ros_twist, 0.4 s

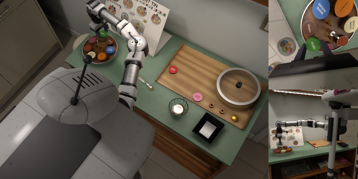R 669 478 90, 0 -1 -100, -100 7 0, 49. Base. Camera 45 -337 1312, 31 32 -89, 58 -81 -9

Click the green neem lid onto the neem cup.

twist: {linear: {x: -0.001, y: 0.027, z: -0.012}, angular: {x: 0.00, y: 0.00, z: 0.00}}
gripper: {position: 0.037}
cmd_vel: {linear: {x: 0.000, y: 0.000}, angular: {z: 0.000}}
